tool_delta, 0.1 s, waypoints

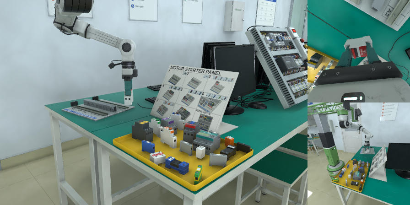R -128 275 1218, 0 100 -1, 4 1 100, 44. Base. Camera 418, 0 26 96, 100 0 0

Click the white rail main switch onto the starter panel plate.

R512533507499500508490 B500500500
